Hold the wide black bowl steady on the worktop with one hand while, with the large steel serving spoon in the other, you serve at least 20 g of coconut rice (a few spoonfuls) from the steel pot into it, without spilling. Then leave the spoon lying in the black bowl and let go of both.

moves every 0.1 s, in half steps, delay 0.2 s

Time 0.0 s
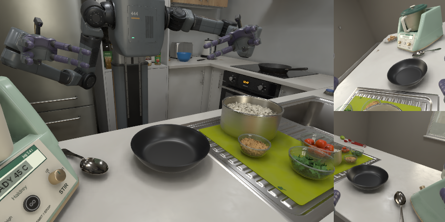C523 R417521407581512442445480419151t522413676i522587676m478587676r478413676e380569534 L555511438442512419427537558151t522588676i522412676m478412676r478588676e596497599

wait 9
Rt500501500i500499500m500499500r500501500 L498500499t500499500i500501500m500501500r500499500
R501502498505500498500t500509500i500491500m500491500r500509500 L494502498501498498500t500491500i500509500m500509500r500491500
R502502494512502496500t500512500i500488500m500488500r500512500 L489502496499498496500t500488500i500512500m500512500r500488500
R503504491521504495500t500511500i500489500m500489500r500511500 L485504495499498496500t500489500i500511500m500511500r500489500
R505508487531506492500t500508499i500490499m500490499r500510499 L484504497499498496500t500492500i500511500m500511500r500489500
R507508486533506491500t500505500i500489500m500489500r500511500 L479506495500496494500t500495500i500511500m500511500r500489500
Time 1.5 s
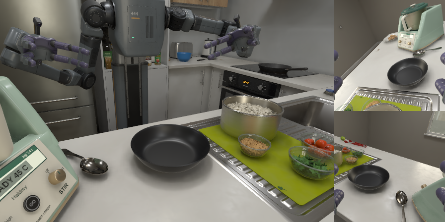C523 R417521407581513442444485418139t522421676i522579676m478579676r478421676e379568534 L554511438443513419427538557139t522579676i522421676m478421676r478579676e596498598

R507508486533506491500t500505500i500489500m500489500r500511500 L474508491501496492500t500495500i500511500m500511500r500489500
R505508485536508489500t500506500i500488500m500488500r500512500 L468510489501496490500t500494500i500511500m500511500r500489500
R505510485536508489500t500508500i500489500m500489500r500511500 L465512490501494490500t500493500i500511500m500511500r500489500
R507510486533508491500t500508500i500489500m500489500r500511500 L464510489500494487500t500492500i500511500m500511500r500489500
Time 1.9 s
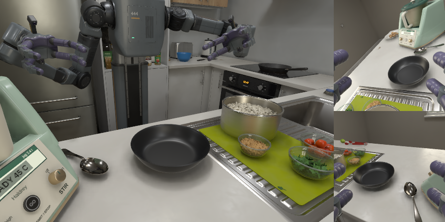C523 R419523403579522443440512421114t522430676i522564676m478564676r478436676e372566529 L548513436446516417428542555115t522569676i522435676m478435676r478565676e596498596

R507510486533510491500t500508500i500488500m500488500r500512500 L464512489500494487500t500492500i500512500m500512500r500488500
R507508487532510492500t500509500i500488497m500488497r500512497 L464512489502494488500t500491500i500512500m500512500r500488500
R505508487531510492500t500509500i500488491m500488491r500512491e486494478 L466512488502494488500t500491500i500512500m500512500r500488500
R504508489524510493500t500509500i500488484m500488484r500512484 L474510491501496490500t500491500i500512500m500512500r500488500e507478481
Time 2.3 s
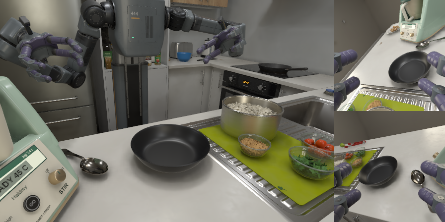C523 R421526400577531445437537432090t522441676i522550676m478550676r478450676e366563524 L540516433452521415429548552091t522560676i522449676m478449676r478551676e597498593

R503506492519508494500t500509499i500488483m500488483r500512483 L479510493503496492500t500491500i500511500m500511500r500489500
R504504495517506495500t500512492i500490489m500490489r500510489 L480506495502496494500t500489500i500505500m500505500r500495500
R504504495517506495500t500512486i500496495m500496495r500504495 L480506495500498494500t500488500i500504500m500504500r500496500
R503506492518506496500t500513482i500498499m500498499r500502499 L481508493501498492500t500488500
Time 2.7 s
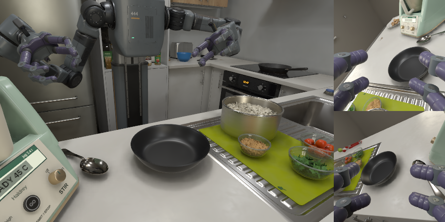C523 R421528398576537446435551444061t522453675i522533659m478533659r478467659e365563521 L535518431457525413431552550066t522548676i522463676m478463676r478537676e598493588

R503506492518508496500t500511487i500496499m500496499r500504499 L481510493503498492500t500497499i500509498m500509498r500491498
R503506492517508495500t500508494 L481508493503496492500t500499500i500501500m500501500r500499500
R505506493518508496500t500503501i500498499m500498499r500502499 L481510493501496492500t500498500
R505508491523512495500t500498503i500493497m500493497r500507497 L475512491501496490500
